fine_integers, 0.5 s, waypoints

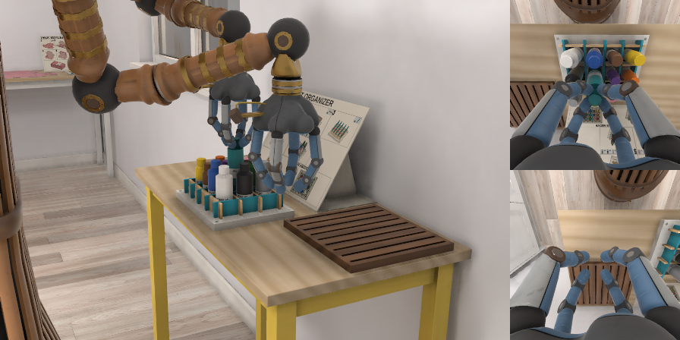R 497 -249 997, -1 0 -100, 66 76 0, 37, tips 0 -28 179, 28 0 179, 0 28 179, -28 0 179. L 513 101 1007, 0 0 -100, -76 65 0, 20, tips 0 19 178, 19 1 178, 0 -20 178, -20 0 178. Base. Camera 21 -1302 1351, 35 90 -27, 93 -36 0
49684,-24949,99747,-10958,-29365,-1,3697,0,-2809,17857,2817,4,17902,32,2848,17880,-2791,37,17918,51345,10125,100676,13097,-28553,58,1976,0,1945,17823,1908,56,17825,-19,-1990,17810,-2033,-14,17802,0,0,0

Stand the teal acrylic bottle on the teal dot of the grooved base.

49688,-24957,99745,-10959,-29364,-4,3714,0,-2867,17885,2838,4,17913,33,2861,17877,-2778,46,17920,51196,9968,98529,13041,-28431,-130,495,0,765,17211,112,45,16749,61,-218,16835,-262,-10,16826,13,-3,2
